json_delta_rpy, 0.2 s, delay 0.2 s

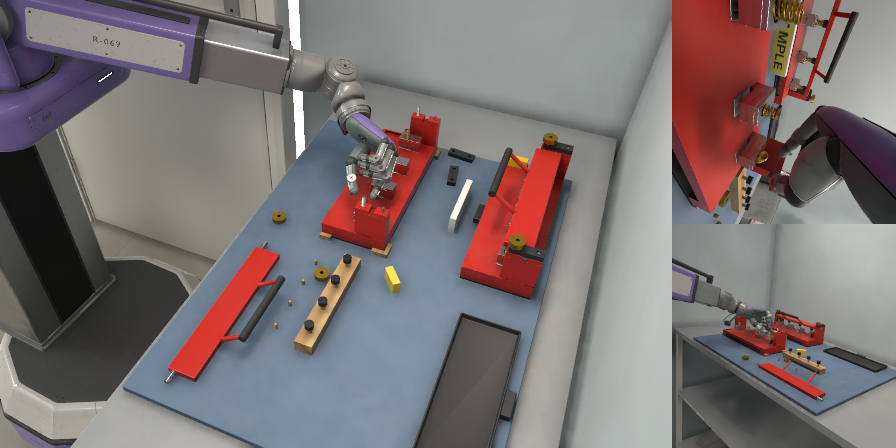R 695 139 99, 11 -89 -45, 99 13 0, 7, tips 15 29 122, 15 66 123, 6 36 87, -8 31 78, -19 32 70. Base. Camera 1029 -627 820, -33 64 -69, 89 46 0

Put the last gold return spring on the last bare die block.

{"arm": {"position": {"x": -0.2, "y": 0.5, "z": -9.4}}}
